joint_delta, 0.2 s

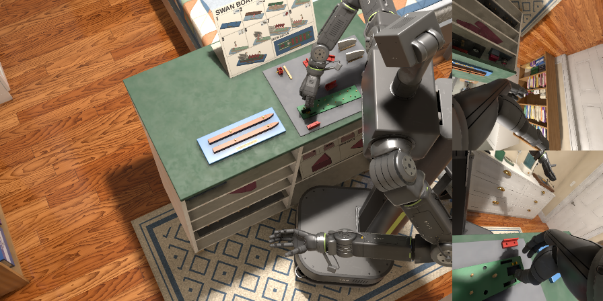R joints 12 83 -73 113 110 -18 -78, 235 -292 89, -6 2 -100, 32 95 -1, 30, tips 13 18 105, 20 61 105, 6 60 105, -8 34 55, -18 33 50. L joints -51 24 9 124 -104 -7 -11, 341 345 222, 88 38 28, -46 52 72, 81, tips 13 10 103, 18 -89 104, 3 -90 105, -11 -90 102, -24 -88 86. Torso joints 914. Base. Camera 423 824 1866, 6 -44 -90, -100 -8 -3

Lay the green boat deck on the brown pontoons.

R480510514486554424334501t500500500i500500500r500500499l500500500 Lt500500500i500500500m500500500l500500500 B500500500
